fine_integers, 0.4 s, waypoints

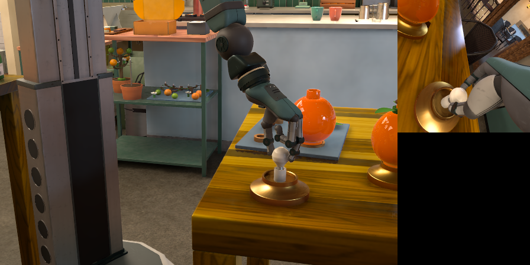R 700 0 90, 0 0 -100, 100 -2 0, 20, tips 17 22 125, 15 70 126, 6 45 69. Camera 1203 -741 409, -67 68 -30, 71 70 -1
70044,11,9024,22407,21965,4,2045,1689,2226,12467,1451,7049,12558,640,4494,6933

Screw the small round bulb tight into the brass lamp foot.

70046,18,9041,22411,21967,3,1644,-304,2637,12475,3263,6625,12562,637,4493,6856
